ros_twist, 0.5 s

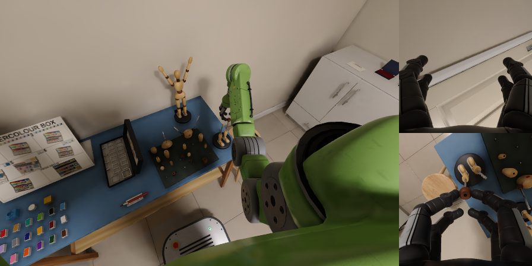R 541 -378 938, 0 0 -100, 35 94 0, 17, tips 18 -16 146, 18 17 146, -18 11 145, -18 -12 145. L 338 523 1740, 28 85 -45, -38 -34 -86, 125, tips 18 70 147, 18 -70 146, -18 -70 147, -18 70 147. Base. Head -23 56. Camera 99 -27 1585, 52 -22 -83, -39 -92 0

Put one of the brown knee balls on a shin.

right_twist: {linear: {x: 0.000, y: -0.001, z: -0.073}, angular: {x: 0.00, y: 0.00, z: 0.00}}
right_gripper: {position: 0.002}
right_thumb: {thumb_x: 0.000, thumb_y: 0.000, thumb_z: 0.000}
right_index: {index_x: 0.000, index_y: 0.000, index_z: 0.000}
right_middle: {middle_x: 0.000, middle_y: 0.000, middle_z: 0.000}
right_ring: {ring_x: 0.000, ring_y: 0.000, ring_z: 0.000}
left_twist: {linear: {x: 0.001, y: 0.000, z: 0.000}, angular: {x: 0.00, y: 0.00, z: 0.00}}
left_gripper: {position: 0.124}
left_thumb: {thumb_x: 0.000, thumb_y: 0.000, thumb_z: 0.000}
left_index: {index_x: 0.000, index_y: 0.000, index_z: 0.000}
left_middle: {middle_x: 0.000, middle_y: 0.000, middle_z: 0.000}
left_ring: {ring_x: 0.000, ring_y: 0.000, ring_z: 0.000}
cmd_vel: {linear: {x: 0.000, y: 0.000}, angular: {z: 0.000}}
head: {pan: 0.00, tilt: 0.00}
